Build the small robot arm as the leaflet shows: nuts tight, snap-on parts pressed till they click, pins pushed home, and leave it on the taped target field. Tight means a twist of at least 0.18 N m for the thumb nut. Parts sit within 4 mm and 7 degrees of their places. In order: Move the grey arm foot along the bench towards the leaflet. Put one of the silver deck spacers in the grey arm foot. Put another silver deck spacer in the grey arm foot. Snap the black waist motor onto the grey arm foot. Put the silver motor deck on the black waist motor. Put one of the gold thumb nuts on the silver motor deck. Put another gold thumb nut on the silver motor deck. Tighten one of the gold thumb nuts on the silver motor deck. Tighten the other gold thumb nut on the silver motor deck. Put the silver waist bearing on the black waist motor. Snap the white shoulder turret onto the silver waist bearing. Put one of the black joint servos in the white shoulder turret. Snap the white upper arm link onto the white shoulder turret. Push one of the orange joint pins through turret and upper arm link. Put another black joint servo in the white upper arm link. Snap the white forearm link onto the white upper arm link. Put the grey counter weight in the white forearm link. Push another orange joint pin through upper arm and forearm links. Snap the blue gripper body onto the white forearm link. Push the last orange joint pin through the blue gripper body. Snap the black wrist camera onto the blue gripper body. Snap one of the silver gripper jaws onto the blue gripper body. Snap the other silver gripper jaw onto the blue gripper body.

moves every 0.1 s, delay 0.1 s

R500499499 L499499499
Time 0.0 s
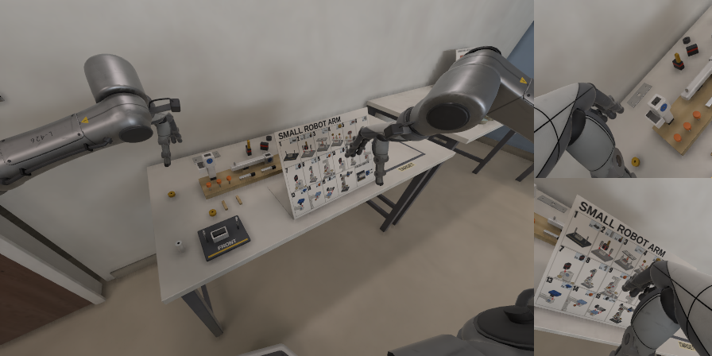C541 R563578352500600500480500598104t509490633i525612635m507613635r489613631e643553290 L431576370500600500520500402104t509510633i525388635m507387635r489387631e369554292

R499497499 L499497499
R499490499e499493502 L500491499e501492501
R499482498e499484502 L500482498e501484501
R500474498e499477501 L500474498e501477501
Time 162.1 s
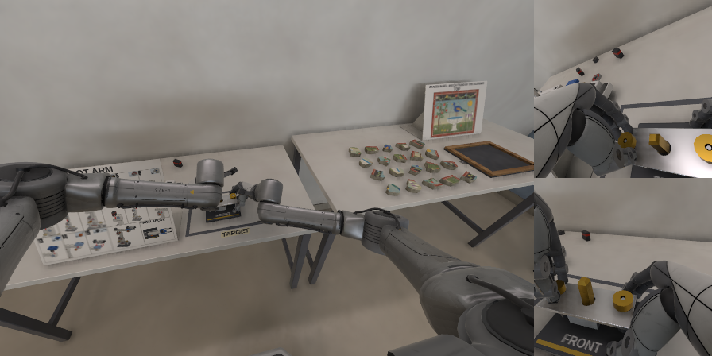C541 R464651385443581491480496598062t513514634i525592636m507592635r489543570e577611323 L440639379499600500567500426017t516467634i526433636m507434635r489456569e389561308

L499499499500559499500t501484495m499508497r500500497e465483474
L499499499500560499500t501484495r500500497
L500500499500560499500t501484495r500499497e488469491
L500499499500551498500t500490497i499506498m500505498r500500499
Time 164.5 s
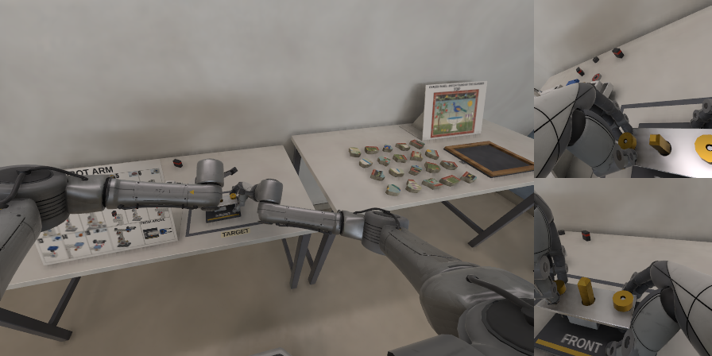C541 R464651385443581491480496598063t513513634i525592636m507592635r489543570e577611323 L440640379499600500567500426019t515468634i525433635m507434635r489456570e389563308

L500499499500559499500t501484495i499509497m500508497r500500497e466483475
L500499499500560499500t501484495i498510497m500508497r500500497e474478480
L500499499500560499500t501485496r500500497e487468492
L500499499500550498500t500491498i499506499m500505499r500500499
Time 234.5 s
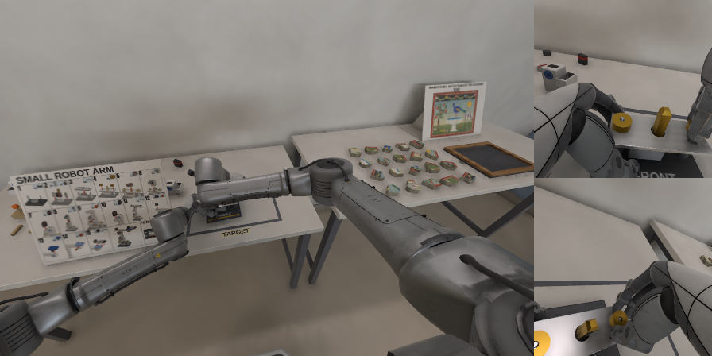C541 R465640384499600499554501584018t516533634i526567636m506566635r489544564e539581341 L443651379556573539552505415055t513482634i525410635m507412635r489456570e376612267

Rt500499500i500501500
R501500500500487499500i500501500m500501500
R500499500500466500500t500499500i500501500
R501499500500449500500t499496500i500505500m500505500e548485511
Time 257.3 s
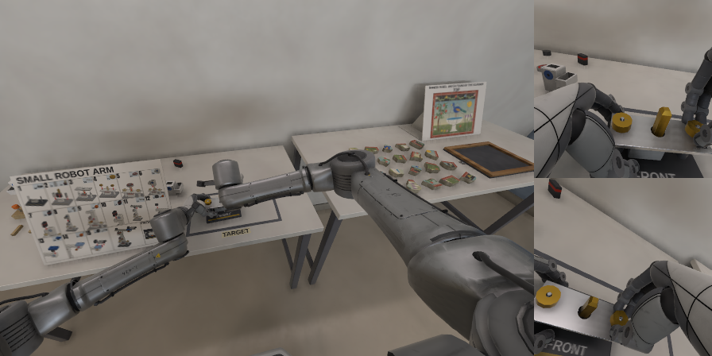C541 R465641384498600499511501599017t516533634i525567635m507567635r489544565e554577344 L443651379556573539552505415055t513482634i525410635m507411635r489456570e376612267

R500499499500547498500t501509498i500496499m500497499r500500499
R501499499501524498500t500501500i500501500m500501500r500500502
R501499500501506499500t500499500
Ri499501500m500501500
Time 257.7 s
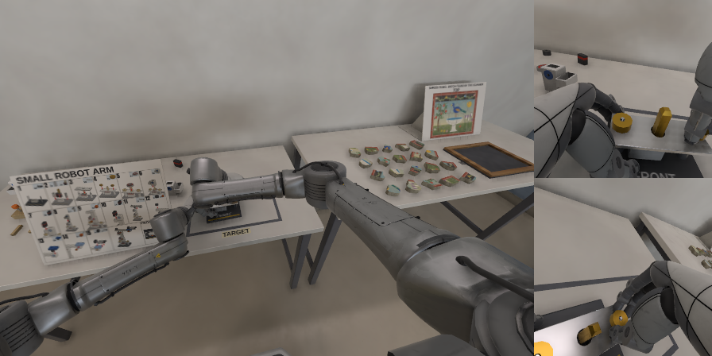C541 R465641384500600500559500581020t516532634i526568635m507568635r489544565e537583340 L443651379556573539552505415055t513482634i525410635m507412635r489456570e376612267

R501500500500487500500t500500499e511493505
R500500500500466500500t500500499i500501500m500502500
R501500500500449500500t500497500i500503500m500503500
R502499500500442500500e553483509
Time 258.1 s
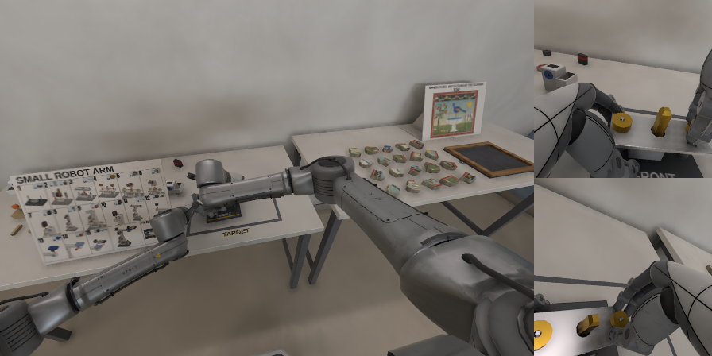C541 R465641384500600500532500595023t515531634i525569635m507570635r489544566e542580342 L443651379556573539552505415055t513482634i525410635m507411635r489456570e376612267

R502499500500441501500
R501499499499441501500i500501500r500500503e546479504
R501500499499441501500t501504500i500497500m500497500r500500506
R501499499499440501500t501505500i500496500m500496500e524467504
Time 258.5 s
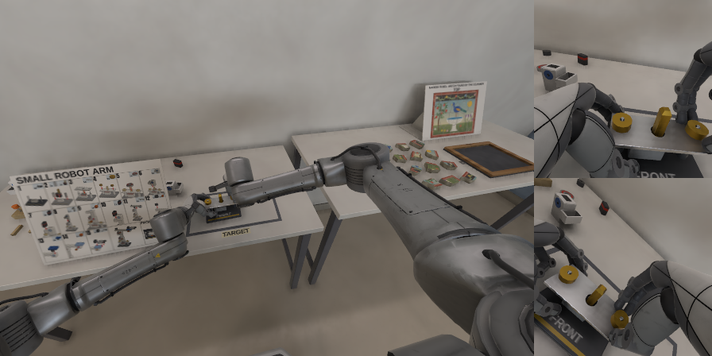C541 R465641384502600500452501588027t515529634i525572635m507572635r489544567e561573345 L443651379556573539552505415055t513482634i525410635m507411635r489456570e376612267

R501498500499453502500i500496500m500496500
R501498501500476503500t500499500i500496500m500501500
Rt500505499i500498499m500498499r500500499
R500500500499499501500t501512496i499496498m500495498r500500497
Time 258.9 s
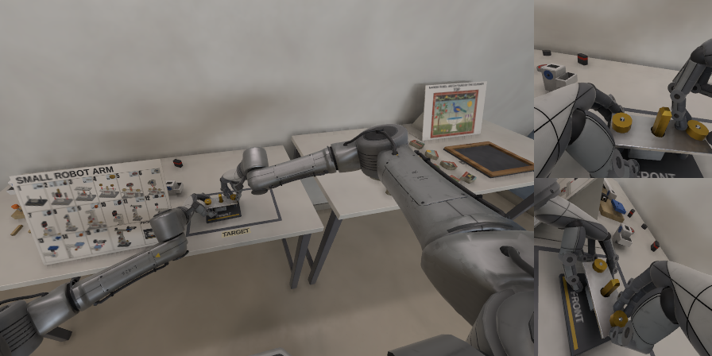C541 R465640384500600501414500552022t515531634i526568636m507570635r489544572e567562346 L443651379556573539552505415055t513482634i525410635m507411635r489456570e376612267

R500500499499512500500t501513496
R500500499499534500500t501509498m500497499r500500497
R500500500500552500500t501510497i499495499m499497499r500500497e485532496
R500499500501559500500t501511497i499494498m499495498r500500497
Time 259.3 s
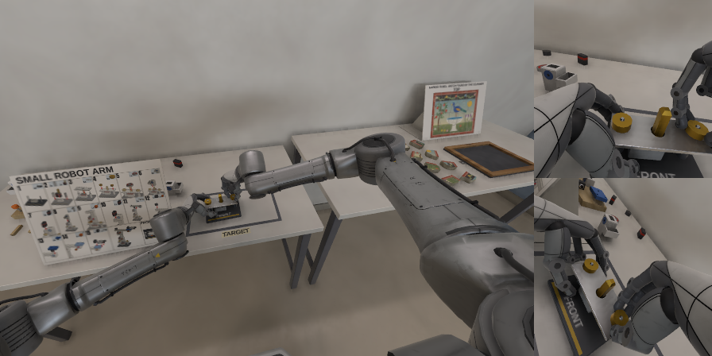C541 R465641384500600499433501574019t516534634i525569635m507568635r489544568e567567345 L443651379556574539552505415055t513482634i525410635m507411635r489456570e376612267

R499499500501560500500t501513496i499493498m500494498r500500497e459523497
R499499500501560500500t501515496i499492498r500501497
R500499500501559499500t501515495r500501497e444517493
R500499500500559498500t501515495r500501497
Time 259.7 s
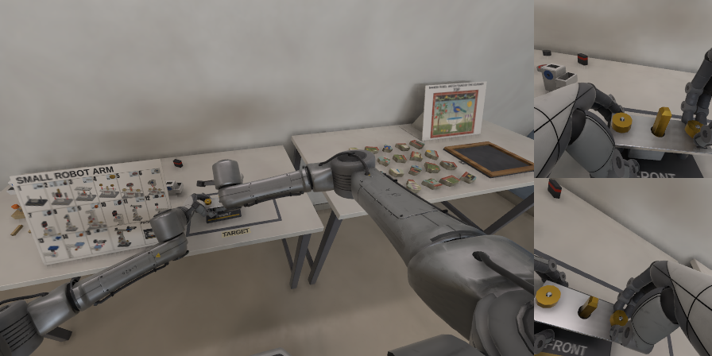C541 R465641384498600499511501599018t516534634i526568635m507568634r489545564e554577344 L443651379556573539552505415055t513482634i525410635m507411635r489456570e376612267

R500499500500547498500t501515495r500501497
R501499499500525498500t501516495i499494498
R501499500501508499500t501515496r500501499
Rt501515496
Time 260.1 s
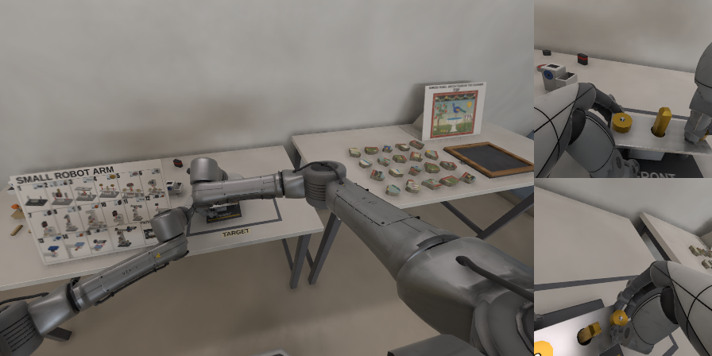C541 R465641384500600499559501581018t516534634i526568635m507568635r489546561e537583340 L443651379556573539552505415055t513482634i525410635m507412635r489456570e376612267

Rt501515496
R501499500t500508498i499497499m500497499
R501499500500499500500t500500499i500500501m500499500
Rt500499500i500501500m500501500
hold
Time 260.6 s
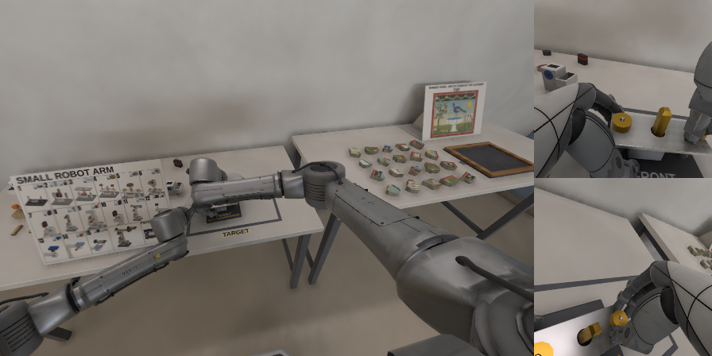C541 R465641384500600500559500581020t516532634i526569636m507568635r489546561e536583340 L443651379556573539552505415055t513482634i525410635m507411635r489456570e376612267

R501500500500487500500t500499500i500501500m500501500e511493505
R501500500500466500500i500501500m500502500
R501500500500449500500t500498500i500502500m500503500
R502500500500443500500e553483509
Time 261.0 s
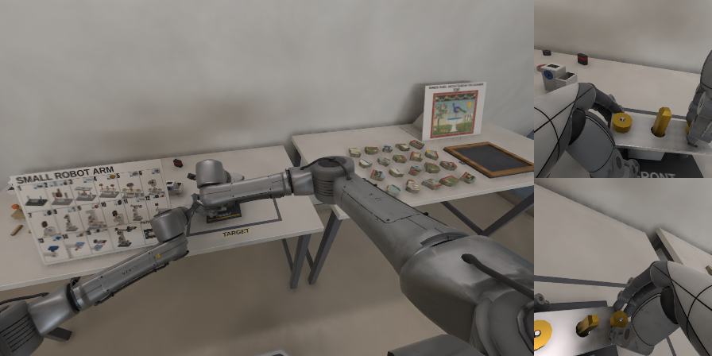C541 R465641385500600500532500595023t515531634i526570635m507570635r489546561e542580342 L443651379556573539552505415055t513482634i525410635m507411635r489456570e376612267

R501499500499441501500
R501499499499441501500i500501500r500499502e546480504
R501500499499440501500t500503500i499497500m500497500r500497511
R502500499499440501500t501504500i499496500m500496500e524467504
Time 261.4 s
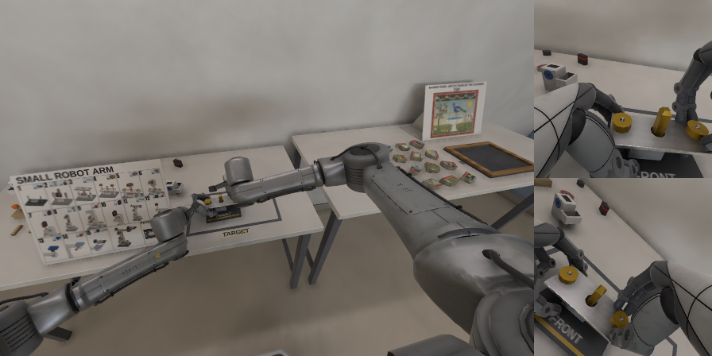C541 R465641384502600500452501588026t515530634i526572635m507572635r489545562e561573345 L443651379556573539552505415055t513482634i525410635m507411635r489456570e376612267

R501499500499453502500i500496500m500496500
R501498501499476503500t501504500i500496500m500501500
Rt500503499i500499499m500499499
R500499500500499501500t501510497i499497499m499496498r500500497
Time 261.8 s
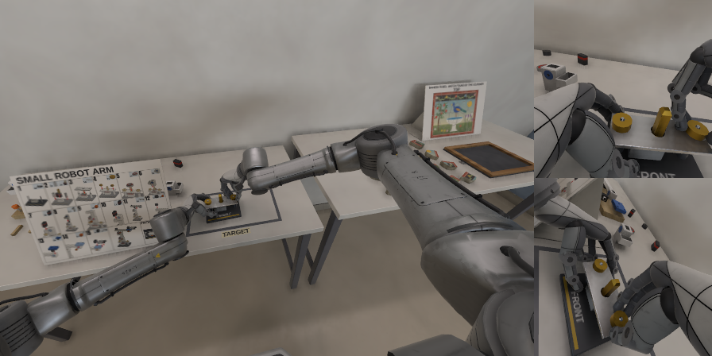C541 R465641384500600500414500551021t515532634i526568636m507570635r489543571e567562346 L443651379556573539552505415055t513482634i525410635m507411635r489456570e376612267

R500500499500512500500t501515496i499495498m499493498
R500500499500534500500t501511497i499496499m500495499r500500497
R500500500500552500500t501512497i499495499r500500497e485533496
R500500500500559500500t501513496i499494498m500494498r500500497
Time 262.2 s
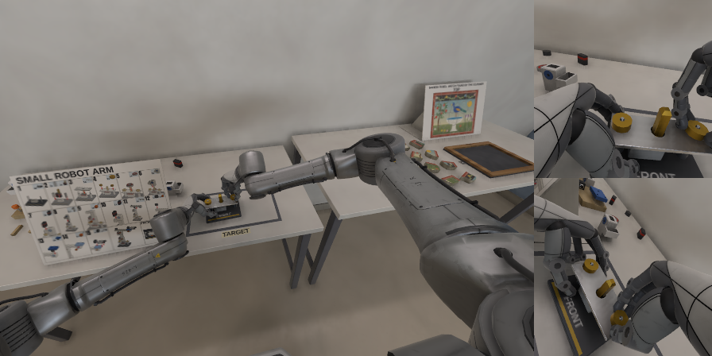C541 R465641384500600500433500574018t516534634i526568635m507569635r489543568e567567345 L443651379556574539552505415055t513482634i525410635m507411635r489456570e376612267

R499500500500560500500t501515495i499492497m500493497r500500497e459522497
R499500500501560500500t501515495r500501497
R500499500501560499500t501516495i498492498m500493498r500501497e444517493
R500499500500560498500t501517495r500501497
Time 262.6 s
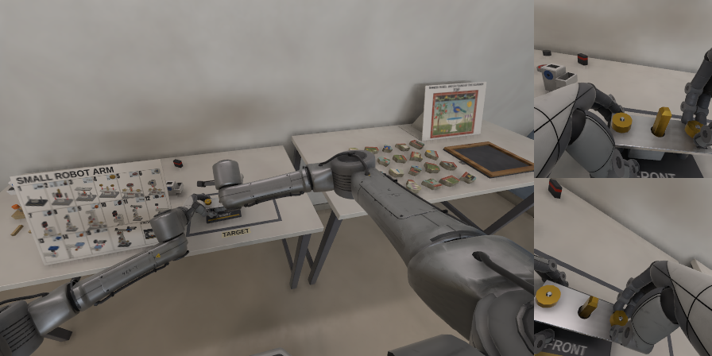C541 R465641384498600500511501599017t516534634i526567634m507567634r489544564e554577344 L443651379556573539552505415055t513482634i525410635m507411635r489456570e376612267

R500499500500547498500t501508498i499496499m500497499r500500499
R500499499501524498500t500501500i501500500m500500499r500499502
Rt500499500i501501500m500501500
hold
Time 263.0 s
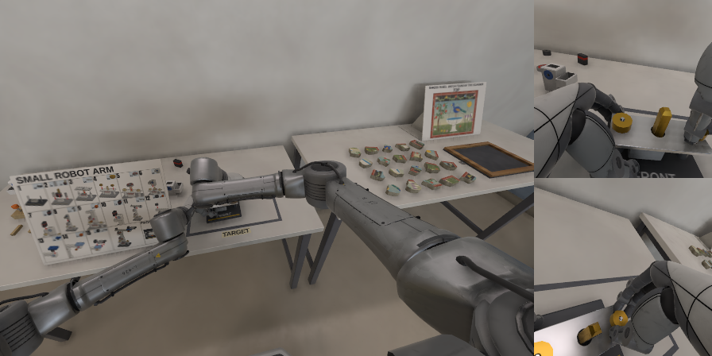C541 R465641384500600500559500581019t516532634i526568635m507568635r489544564e537582340 L443651379556573539552505415055t513482634i525410635m507412635r489456570e376612267

R501500500500487500500t500499500i500501500m500501500
R501500501500466500500i499501499e532489509
R501500500500449500500t500498499i499502499m500502499
R502499500500442500500e553481510
